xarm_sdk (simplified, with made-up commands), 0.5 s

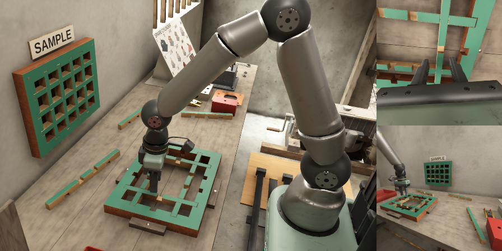R 467 43 75, 0 0 -100, -16 99 0, 40. Camera 253 676 690, 17 -83 -53, -97 -25 7
arm.set_servo_cartesian([467.4, 42.9, 75.0, 179.8, -0.2, -170.6])
arm.set_gripper_position(309)

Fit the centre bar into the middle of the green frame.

arm.set_servo_cartesian([543.1, 35.0, 75.5, 180.0, -0.2, -148.3])
